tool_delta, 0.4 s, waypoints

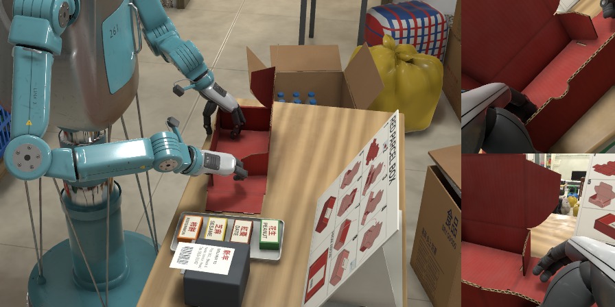R -21 980 1395, 7 77 64, 99 0 -11, 53, tips 15 13 125, 21 80 125, 4 80 125. L -26 1001 1610, -7 100 1, -99 -7 16, 47, tips 15 -16 125, 21 -79 126, 4 -77 126. Base. Camera 1020, 0 55 83, 100 0 0

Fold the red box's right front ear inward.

R524537520500500500507t500497500i500503500m500503500 L499501511496499500506t500500500i500491500m500497502 B500500500
